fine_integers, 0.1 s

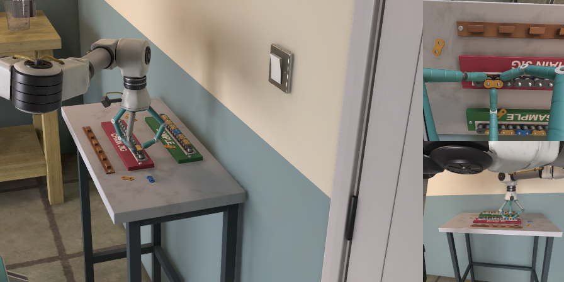R 500 -318 8, 0 0 -100, 52 85 0, 28, tips 0 -20 167, 18 10 167, -18 11 167. Base. Camera 13 -1834 756, 39 83 -40, 91 -41 3
49978,-31752,840,-8481,-30244,-43,2834,0,-2031,16712,1770,983,16722,-1826,1066,16677,0,0,0

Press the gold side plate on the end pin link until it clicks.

49941,-31713,1200,-8482,-30244,-42,2821,0,-2083,16707,1744,966,16713,-1807,1066,16678,0,3,0
